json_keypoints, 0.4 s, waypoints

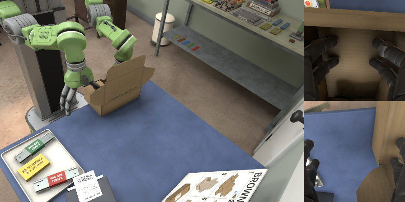R 524 -144 88, 12 1 -99, 4 100 1, 126, tips 18 -71 147, 18 72 147, -18 71 148, -18 -71 147. L 508 51 18, 0 0 -100, 100 -1 0, 53, tips 19 35 147, 18 -34 147, -18 -34 147, -18 34 147. Base. Camera 1033 -434 700, -41 58 -71, 71 69 16
{"right": {"points": [509.3, -144.6, 207.5, 520.5, -216.7, 87.4, 526.6, -70.7, 89.2], "thumb": [18.5, -71.2, 147.5], "index": [18.4, 72.2, 146.9], "middle": [-18.4, 71.2, 147.6], "ring": [-18.4, -71.1, 147.5]}, "left": {"points": [508.7, 51.3, 137.8, 544.8, 51.0, 17.6, 471.5, 51.4, 18.0], "thumb": [18.5, 34.9, 147.1], "index": [18.4, -34.5, 146.7], "middle": [-18.4, -34.4, 146.9], "ring": [-18.4, 34.3, 146.6]}, "base": [0.0, 0.0, 0.000]}

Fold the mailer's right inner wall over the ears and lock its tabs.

{"right": {"points": [507.2, -138.5, 202.3, 521.9, -164.7, 82.2, 524.7, -103.3, 84.9], "thumb": [18.5, -34.4, 150.3], "index": [18.4, 16.6, 148.7], "middle": [-18.4, 16.6, 148.6], "ring": [-18.4, -16.3, 148.7]}, "left": {"points": [507.5, 51.8, 128.9, 544.6, 52.4, 8.4, 467.5, 52.4, 9.4], "thumb": [18.5, 34.1, 146.1], "index": [18.4, -38.4, 146.7], "middle": [-18.4, -34.4, 145.9], "ring": [-18.4, 45.8, 148.2]}, "base": [0.0, 0.1, 0.000]}
